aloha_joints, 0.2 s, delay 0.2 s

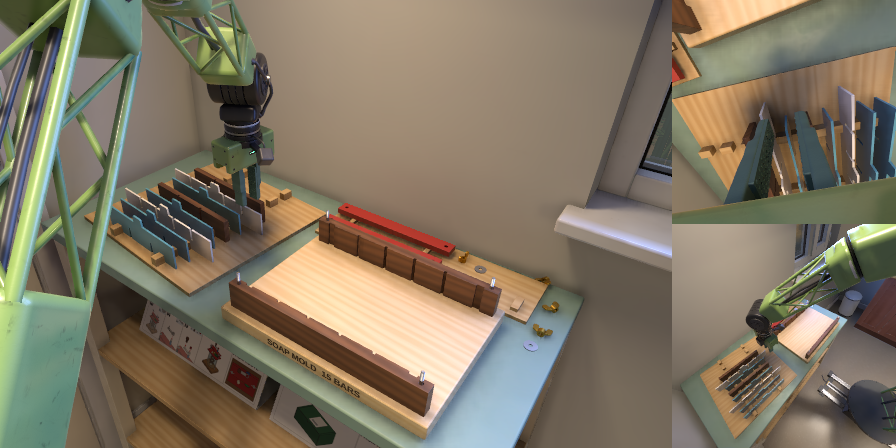R joints -11 41 90 0 50 123, 907 159 109, -1 -1 -100, -92 38 1, 25. Torso joints 602. Base. Camera 121 -242 632, 80 23 -55, 29 -96 3
[-0.187, 0.710, 1.568, -0.007, 0.874, 2.154, 0.24, 0.602, 0.000, 0.000, 0.000]

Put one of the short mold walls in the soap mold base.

[-0.244, 0.829, 1.303, -0.005, 1.013, 2.228, 0.24, 0.602, 0.000, 0.000, 0.000]
